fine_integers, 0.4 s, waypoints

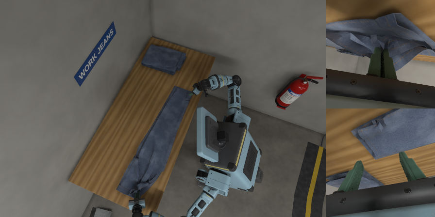R 474 -391 977, 41 -9 -91, 19 98 -1, 70. L 571 510 858, 40 -71 -57, 87 50 -1, 4. Base. Camera 352 558 2562, 16 -40 -90, -92 -39 0
47390,-39144,97673,2540,26961,-655,7034,57118,51017,85784,11190,19487,-5966,357,0,0,0

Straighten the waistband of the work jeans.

47385,-39145,97670,2546,26961,-643,7034,57099,51189,85773,11177,19420,-5982,207,0,1,1
